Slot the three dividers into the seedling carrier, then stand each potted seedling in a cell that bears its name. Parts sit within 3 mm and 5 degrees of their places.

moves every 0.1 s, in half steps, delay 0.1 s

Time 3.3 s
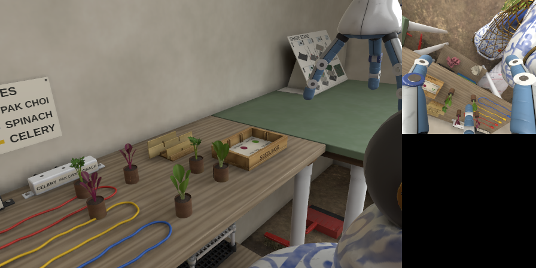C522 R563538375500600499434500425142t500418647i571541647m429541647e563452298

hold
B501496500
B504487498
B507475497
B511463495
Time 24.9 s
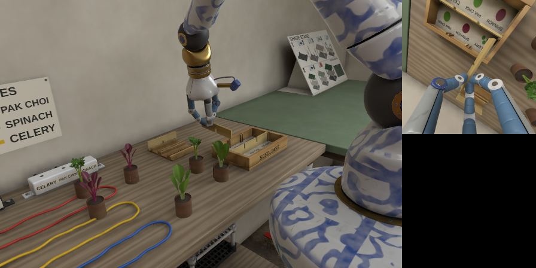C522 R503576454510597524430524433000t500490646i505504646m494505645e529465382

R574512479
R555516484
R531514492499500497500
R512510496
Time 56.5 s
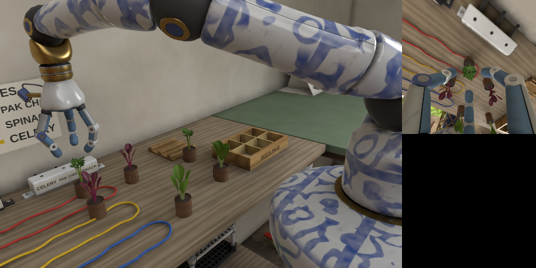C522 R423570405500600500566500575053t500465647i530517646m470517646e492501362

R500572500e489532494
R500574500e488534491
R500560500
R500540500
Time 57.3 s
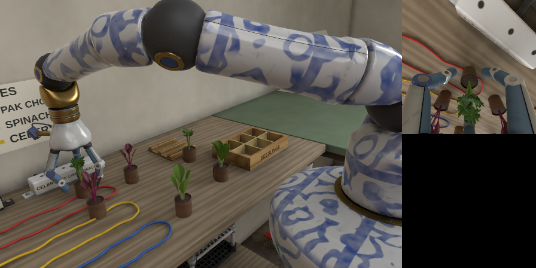C522 R423591405500600500566500575053t500465647i530517646m470517646e489510362

hold
Rt500506500i496498500m504497500
Rt500511500i491495500m509495500
Rt500512500i490494500m510494500
Ri490494500m510494500
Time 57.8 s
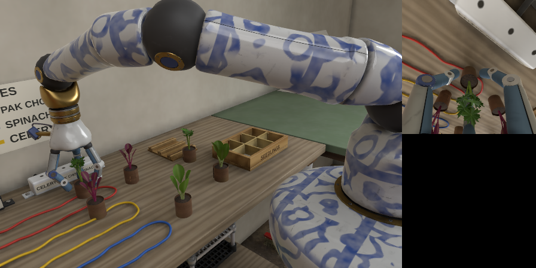C522 R423591405500600500566500575036t500475647i523513646m477513646e489510362

Rt500505500i496498500m504498500
Rt500502499i498499499m502499499
Rt500505498i494497497m506497497
Rt500507497i492495496m508495496
hold
Ri493496497
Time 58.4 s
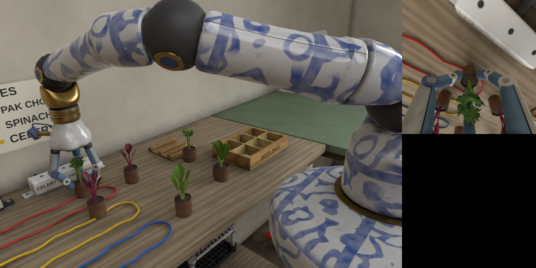C522 R423591405500600500566500575030t500478647i520512646m479512646e489510362

R500494500
R500482500
R502460501
R506434502
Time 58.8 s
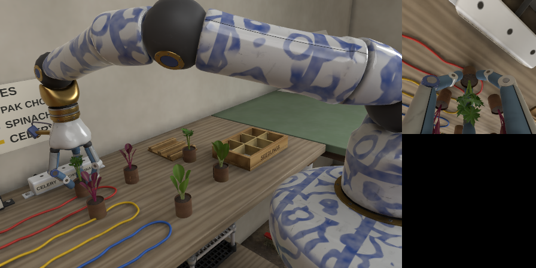C522 R423588405500600500566500575030t500478646i520512646m479511646e490508362

R513414505
R522402508
R539406515
R557416524
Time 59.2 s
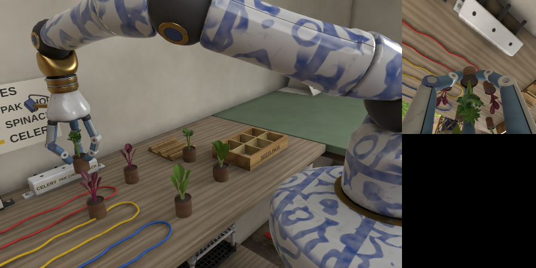C522 R425572406500600500566500575029t500479646i520512646m480511646e493500361

R575436533e537438482
R590460540
R595482542
R599496544501500498500
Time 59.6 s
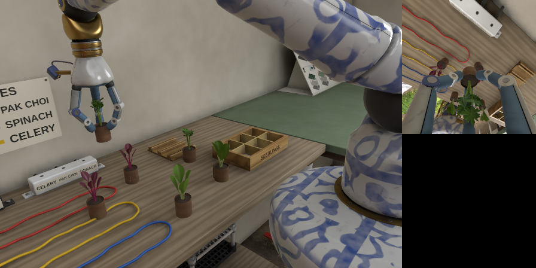C522 R443558414499600499566501575029t500479646i520512646m480511646e503483358

R603502545m507498497
R603504545e534462500
R601504544e530468505
R599506544e533470510
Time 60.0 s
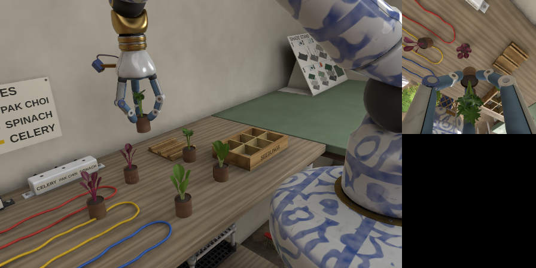C522 R465558423499600499566501575028t500479646i520512646m481512646e511474359

R601504544e532472516
R601504544e532474518
R601504544e530476522
R599504544e529480524
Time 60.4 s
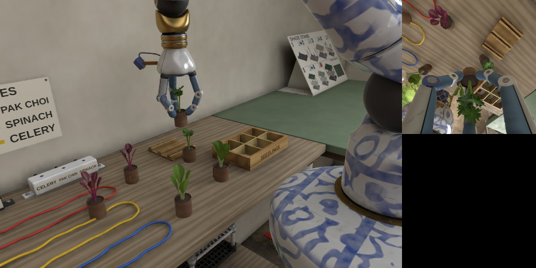C522 R484559431499600500566501575028t500479646i520512646m481512645e517469362

R601502544e526482527
R601502544503500499500e525486529
R599504544
R599504544
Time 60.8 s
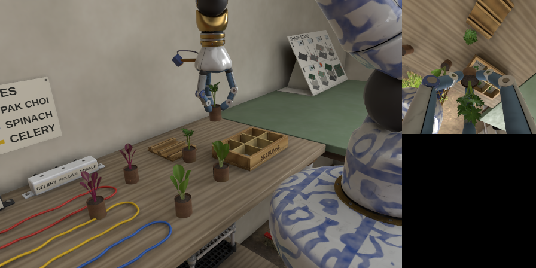C522 R509560442499600500566501576028t500479646i520512646m481512645e524464370

R601506544
R599508544
R595516542i493496497m505496498
R591528541
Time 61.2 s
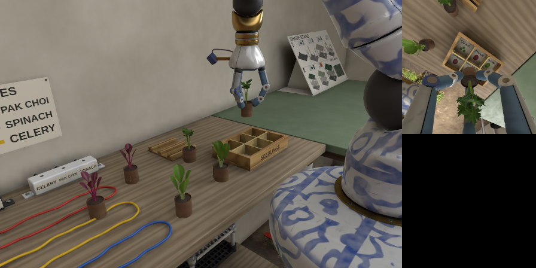C522 R528561450499600500565501576028t500479646i520512646m481512645e529463377

R573538532
R550544521
R526540512e489518530
R509524505
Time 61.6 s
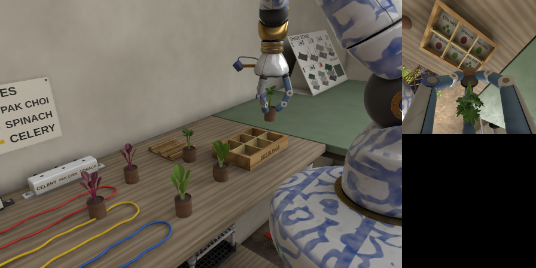C522 R545570457499600500566501576028t500479646i520512646m480511646e530467389

R502512501
hold
hold
hold
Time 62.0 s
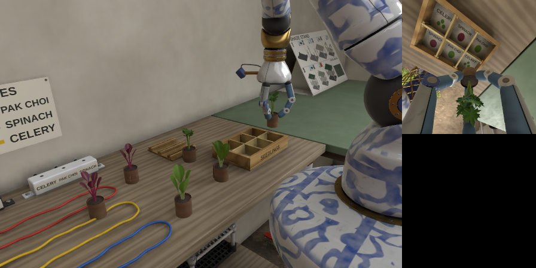C522 R545573458500600500566500575028t500479646i520512646m480511646e529468390

hold
Ri494495497m507498498
hold
hold
R498512499t500504498i495497498m505498498
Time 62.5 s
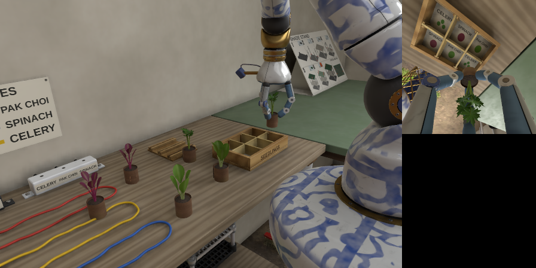C522 R545573458500600500566500575028t500479646i520511646m481512646e529468390

R496528499t500503499i496498499m503498499
R496546499
R498556499
R501548498i495497498
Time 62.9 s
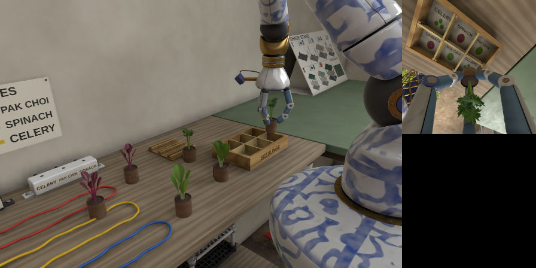C522 R544580457500600500566500575029t500479646i520511646m480512646e527471394

R500532500t500504498i494496497m505497498
R500518500500500500500
R500508500
R500502500
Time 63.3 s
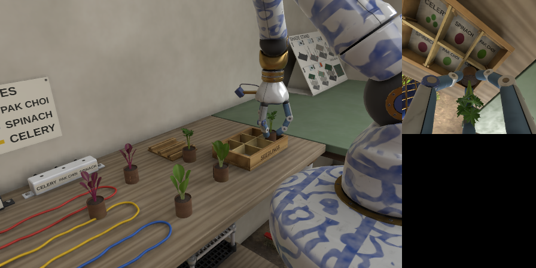C522 R544587457500600500566500575029t500479646i520511646m480511646e526473396

Rm506498498
hold
hold
R503502499t500502499i497498499m503498499
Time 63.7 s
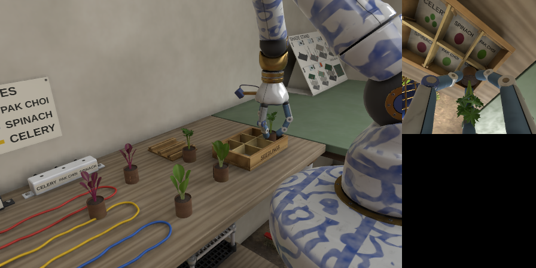C522 R544587457500600500566500575029t500479646i520511646m480512646e526473396

Rt500501500i499500500m500499500
Rt500499500i501500500m499500500
R500500500t500498500i502501500m498501500
Rt500498500m498501500
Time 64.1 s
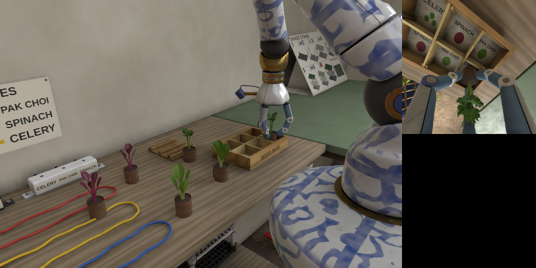C522 R545587457500600500566500575031t500477646i521512646m479512646e526474397

Rt500498500i502501500m498501500
Rt500498500
R500498500t500497500m499501500
Ri501501500
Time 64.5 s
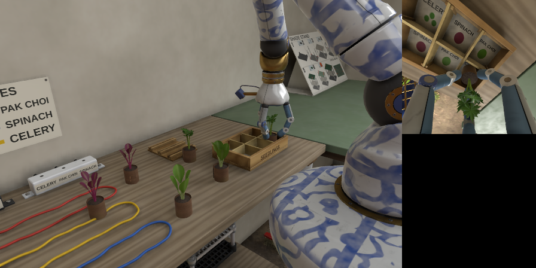C522 R545587457500600500566500575036t500474646i523513646m477513646e526474397

hold
Rm499500500
hold
R500498500t500497500i503502500m497502500
R501488498t500492500i507504500m493504500
R501472498
R502450501
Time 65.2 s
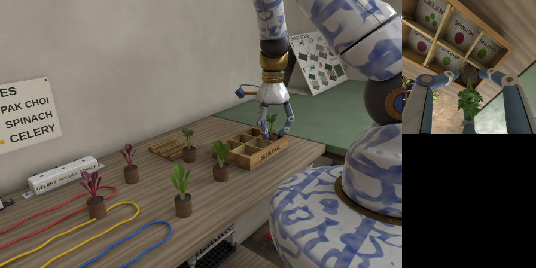C522 R545586457500600500566500575048t500467646i528516646m472516647e527472395

R500430500e509476465
R500410500
R497400497
R484408479
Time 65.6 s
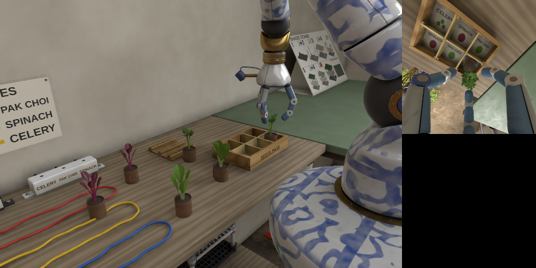C522 R545569457500600500566500575054t500465646i530518646m469518647e531465386

R469424458
R449452436
R440480422e516476425
R435500416
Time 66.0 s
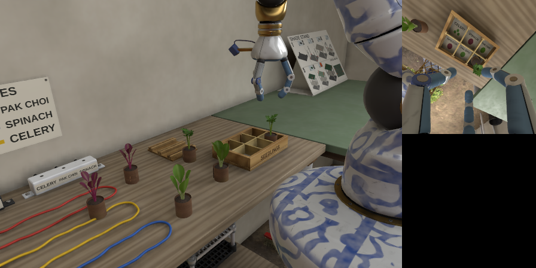C522 R537555447500600501566500575054t500465646i530518646m469518647e536458370

R435512416
R435516418
R435516418
R435516416e504498450
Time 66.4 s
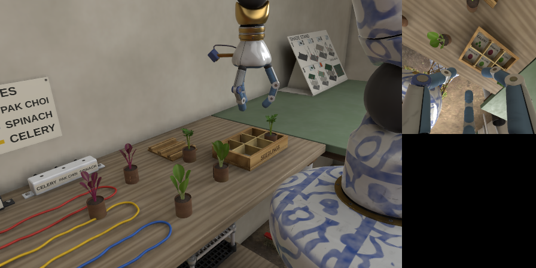C522 R522558429500600501566499575054t500465646i530518646m469518647e540455358

R437516417
R435516416
R435516416
R435516418
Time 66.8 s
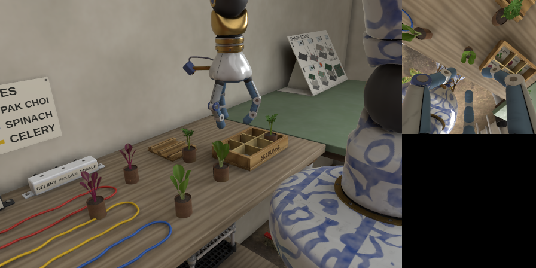C522 R510561413500600501566499575054t500465646i530518646m469518647e539456349

R435516416
R437516418
R440514422
R450512434497500501500
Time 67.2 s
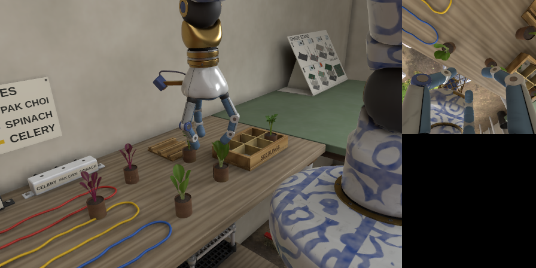C522 R495565393501600501566499575054t500465646i530518646m469518647e537460336

R461510449
R474506467
R482504478
R490502488
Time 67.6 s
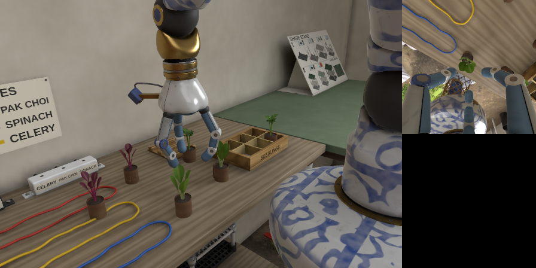C522 R488567383500600501566499575054t500465646i530518646m469518647e535461333

R496500494
hold
R500500500
hold
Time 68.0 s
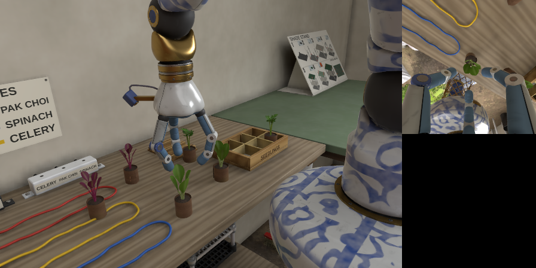C522 R486567382500600500566500575054t500465646i530518646m469518647e535462332

hold
R493504506
R486516510
R488540508e460522500
R494564504e453528499
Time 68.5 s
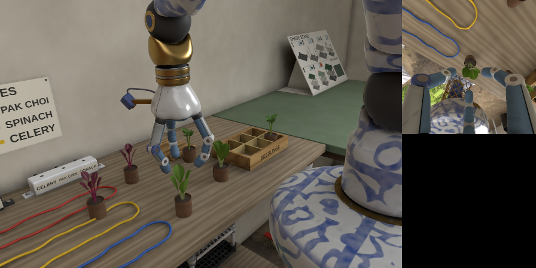C522 R484571383500600500566500575054t500465646i530518646m469518647e530464332

R499576502e453530506
R499576502e454530508
R500560500
R500540500
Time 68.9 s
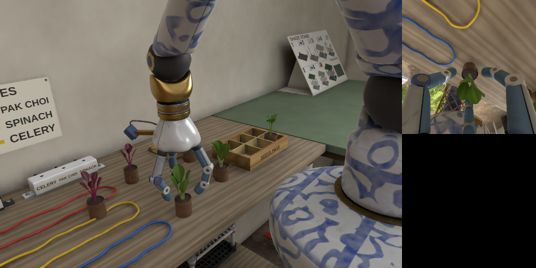C522 R484586383501600500566499575054t500465646i530518646m469518647e522470333

R502522501
R502510501
R501504498
hold
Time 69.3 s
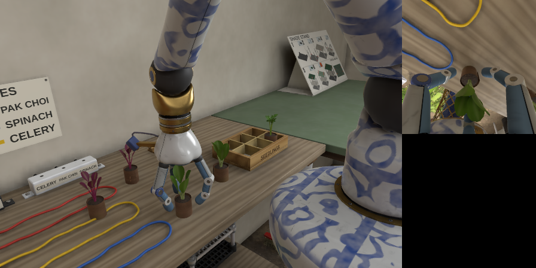C522 R484590383500600500566500575054t500465646i530518646m469518647e518472334

R500500500
hold
Rt500502500i498499500m502499500
Rt500508500i493496500m507496500
Rt500511500i490494500m510494500
Rt500511500i490494500m510494500
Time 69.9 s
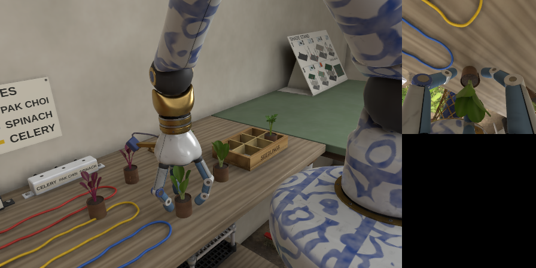C522 R484590383500600500566500575045t500470646i527515646m473515647e518472334

Rt500503500i498499500m502499500
Rt500503499i496498498m505497498
Rt500504498i493496497m508496496
hold
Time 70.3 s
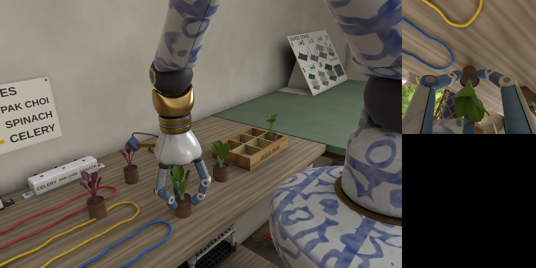C522 R484590383500600500566500575033t500476646i522512646m478512646e518472334

R500496500t500505498i492496497m508496497
R500486500
R502472501t500505498
R505450504
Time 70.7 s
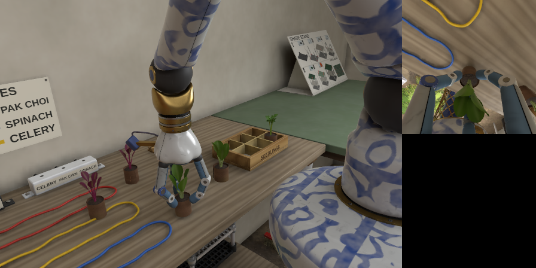C522 R484588383500600500566500576030t500477646i521511646m480511646e520471334

R508428512
R519416524e550466504
R529412537e553464512
R542422554e548466525
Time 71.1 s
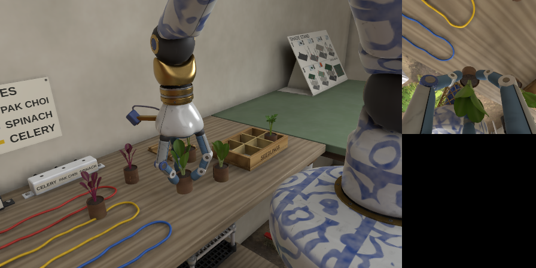C522 R487573387500600500566500575030t500477646i520511646m480511646e531463335

R555438570e538472536
R561460581
R565476584
R566484587m505496498
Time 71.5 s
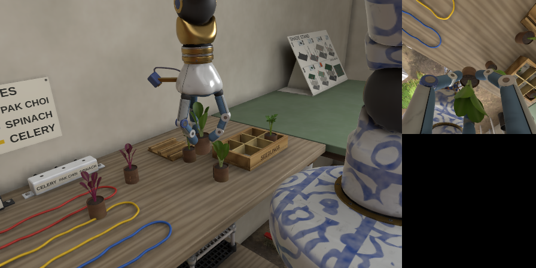C522 R499561402499600500566501576029t500477645i520511645m480511646e538457344

R569488588
R568488585
R566488585
R568490586
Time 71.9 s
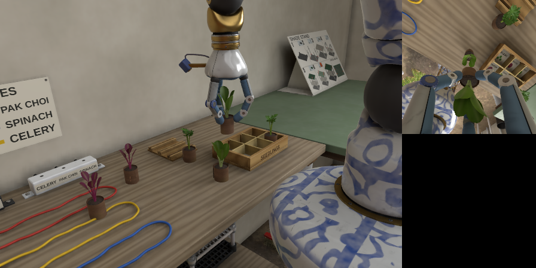C522 R513558420500600499565501576029t500478645i520511645m480511646e539456355

R568492586
R565494582
R562498579
R550506566
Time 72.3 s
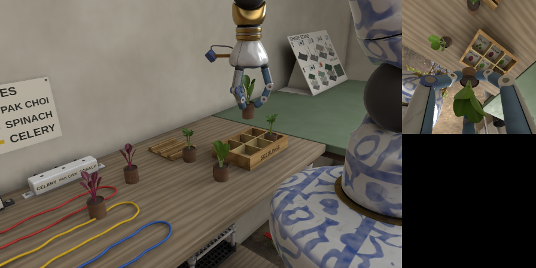C522 R526557436500600499566501576029t500478645i519511645m480510646e537457365

R537514548
R522514527
R509510510
R501506503
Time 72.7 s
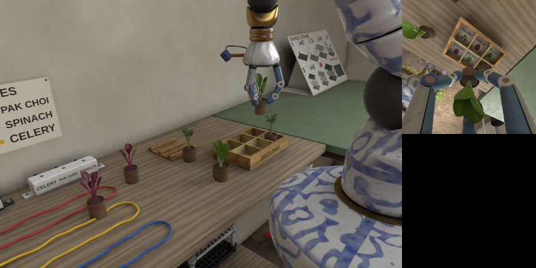C522 R535560447500600499566501576029t500478645i519511645m480510646e533460375

Ri495497498m506496498e492504499
hold
hold
hold
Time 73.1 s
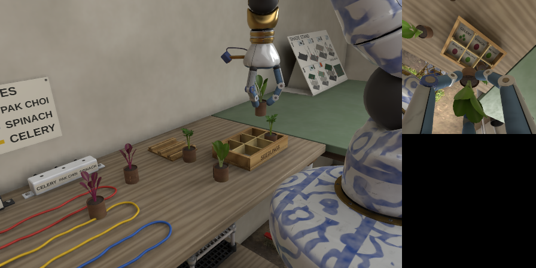C522 R535560447500600500566500576028t500478645i519511645m480510646e532461375

hold
hold
R501508498
R501522498
R500542500
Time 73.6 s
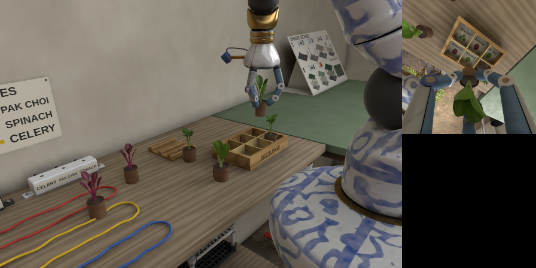C522 R535562447500600500566500575028t500478645i519511645m480510646e531461375

R500560500
R500574500
R500578500
R500566500502500501500
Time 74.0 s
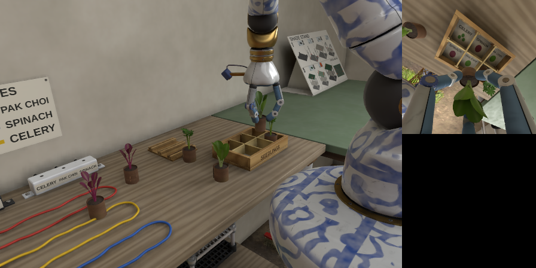C522 R535576447500600499566500575028t500478645i519510645m480510646e526467382

R500552500
R500534500
R500520500i496496498
R501510498
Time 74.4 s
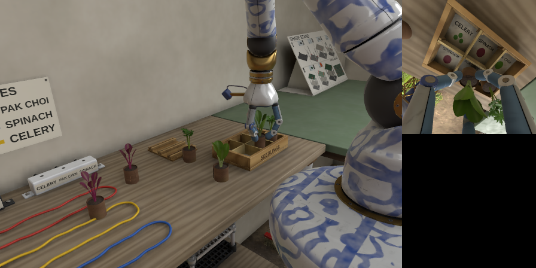C522 R535586447500600500566500576028t500478645i519510645m480510646e524470387

R498506499
hold
hold
hold
